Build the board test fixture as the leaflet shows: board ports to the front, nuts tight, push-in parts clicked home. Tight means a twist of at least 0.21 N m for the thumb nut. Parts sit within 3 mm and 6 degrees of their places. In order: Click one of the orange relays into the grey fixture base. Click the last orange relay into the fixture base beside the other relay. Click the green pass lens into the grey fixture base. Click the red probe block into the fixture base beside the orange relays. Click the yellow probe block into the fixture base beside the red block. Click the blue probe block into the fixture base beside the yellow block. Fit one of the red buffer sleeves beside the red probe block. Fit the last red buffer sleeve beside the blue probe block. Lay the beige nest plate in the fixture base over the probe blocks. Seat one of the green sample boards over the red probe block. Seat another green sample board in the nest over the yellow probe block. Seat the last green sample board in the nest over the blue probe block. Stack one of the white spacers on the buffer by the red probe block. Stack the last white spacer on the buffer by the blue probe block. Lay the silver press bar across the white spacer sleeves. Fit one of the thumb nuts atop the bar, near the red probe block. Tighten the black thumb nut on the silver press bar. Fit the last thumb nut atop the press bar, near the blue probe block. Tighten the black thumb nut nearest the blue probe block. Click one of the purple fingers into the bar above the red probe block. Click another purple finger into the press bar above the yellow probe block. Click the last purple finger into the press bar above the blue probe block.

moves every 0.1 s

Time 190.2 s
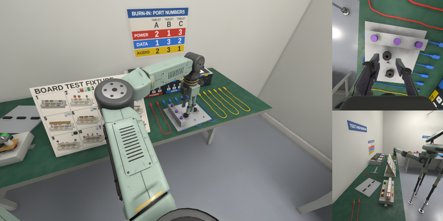C541 R527617387499600500446499584042e465556321 E523541

R500523499
R500523500
R500521500
R500517500
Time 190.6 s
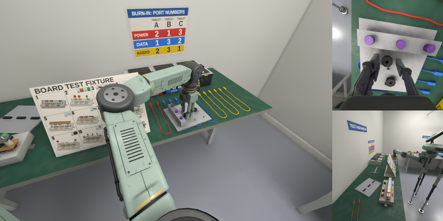C541 R527626386499600500446499584042e465560322 E523541

R500510500
hold
hold
R500499500500501500460
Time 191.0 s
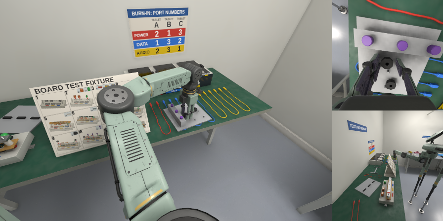C541 R527628386499600500446499584042e464562322 E523541

R500500500500501500460
R500500500500500500460
hold
hold
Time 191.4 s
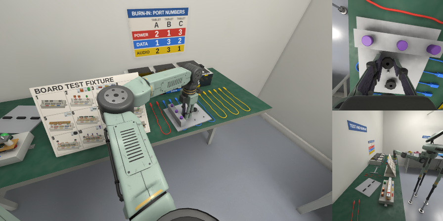C541 R527628386499600500447499585029e464562322 E523541

hold
hold
hold
hold
hold
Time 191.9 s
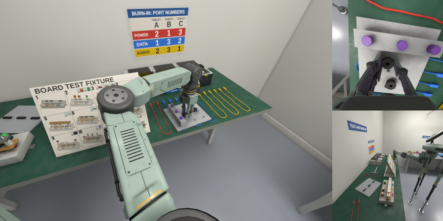C541 R527628386499600500447499585029e464562322 E523541

R500489500
R500479500
R500471499
R500470499500499500500
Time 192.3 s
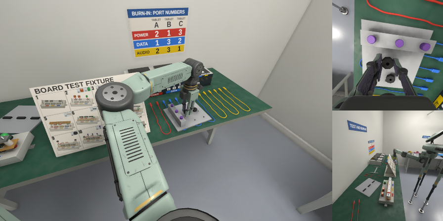C541 R527620386499600501447499585029e465558321 E523541

R499467495500495500500
R499467488500489500500
R497470476500480500500
R496472465500471500500e481488483
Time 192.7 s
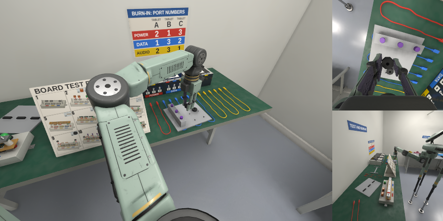C541 R527607381499600501434499575029e463550317 E523541

R494474459500465499500e477489480
R494475458499463499500e478491480
R494476460499464500500e481492481
R494479462499466500500e485490481
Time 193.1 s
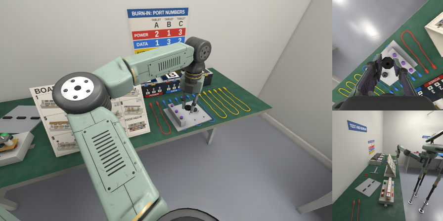C541 R524596364499600502405499532029e453546308 E523541

R496482468499471500500e487496486
R496485473499477500500e490499490
R497490481499484500500e493497492
R498493488499489500500
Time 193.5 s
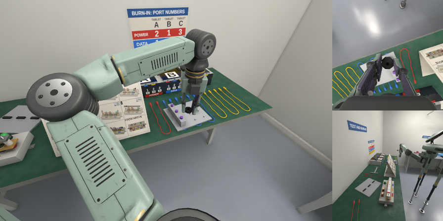C541 R523589352499600502400499498029e449543303 E523541

R500496494499494499500
hold
hold
B500501501
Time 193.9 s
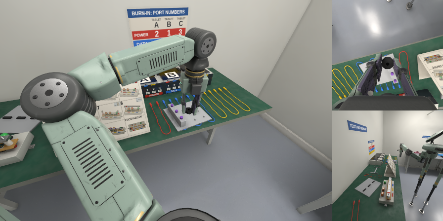C541 R522588351500600501400500493029e448543302 E523541

B498503505
B496507514
B492512524
B488518535
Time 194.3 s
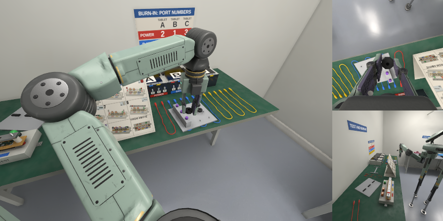C541 R522588351499600501400499493029e448543302 E523541

B484523544
B481527552
B479530560
B477533565
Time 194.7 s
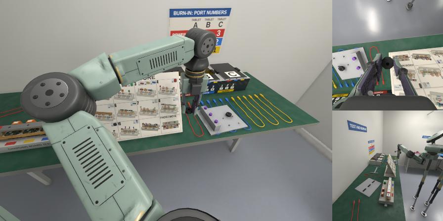C541 R522588351500600501400500493029e448543302 E523541

B474536571
B472538576
B471539579
B471540579
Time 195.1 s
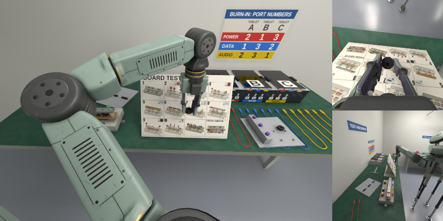C542 R523588351500600500400500493029e448543302 E523541

B471540581
B472539578
B472538577
B473536572
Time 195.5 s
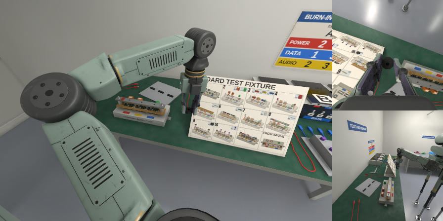C542 R523588351500600500400500493029e448543302 E523541

B475534568
B478531562
B481527554
R501500500500500501500 B485523545
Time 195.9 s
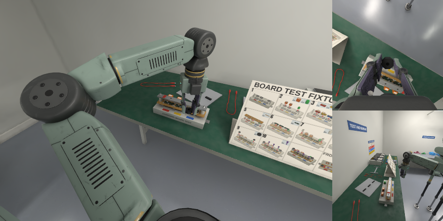C542 R523588351500600500400500493029e448543302 E523541

B488519536
B491513526
B494508516
hold
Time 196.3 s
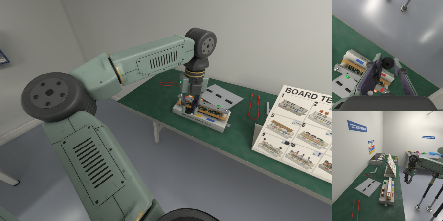C541 R523588351500600500400500493029e448543302 E523541

hold
hold
hold
hold
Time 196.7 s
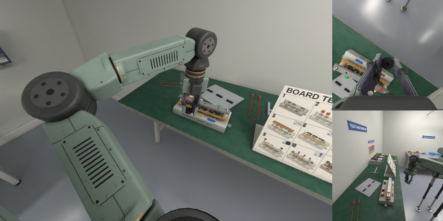C541 R523588351499600501400499493029e448543302 E523541

hold
hold
R500501508500495500500
R500502517500488500500
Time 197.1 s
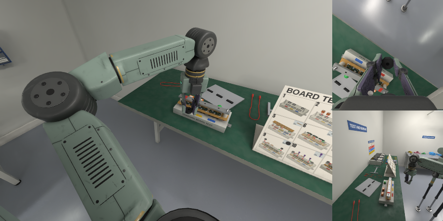C541 R523588352499600501400499490029e449542302 E523541

R500503530500480500500e511505514
R499504540501473500500e515511520
R499506548501467500500e520509521
R499506551501464500500
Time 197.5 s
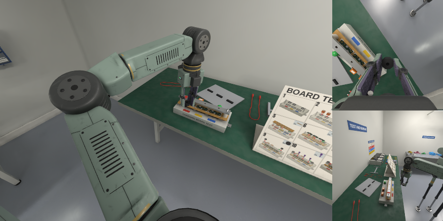C541 R522590368500600500411499455029e455545310 E523541

R499505554501463500500
R499505554502463500500
R500506553502463500500
R500506549501466500500
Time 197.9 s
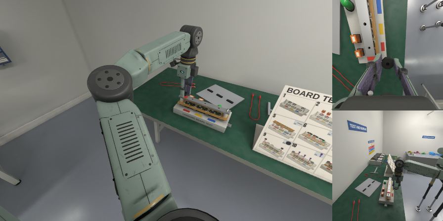C541 R522592390500600499447499415029e469546319 E523541

R500507542501471500500
R499509534502477500500
R499513521502485501500
R500515509501494501500
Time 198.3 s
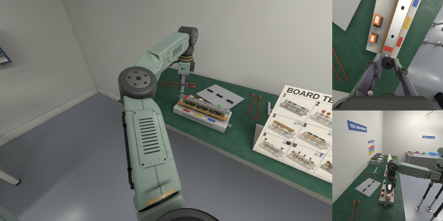C541 R522596404500600500478500402029e481550325 E523541

R500511503501498500500
hold
hold
hold
